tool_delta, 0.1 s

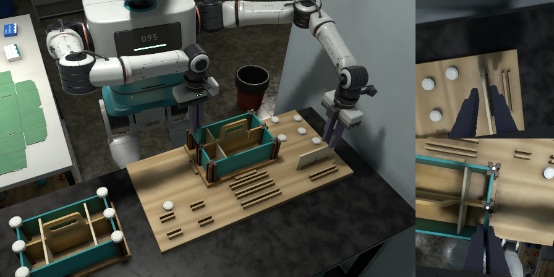R -18 814 830, 0 100 0, -90 0 -44, 5. L 426 870 833, 0 100 0, 43 0 -90, 22. Base. Camera 986, 2 72 69, 100 -2 0

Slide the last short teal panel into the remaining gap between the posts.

R500500502500500500495 L500500501500500500501 B500500500
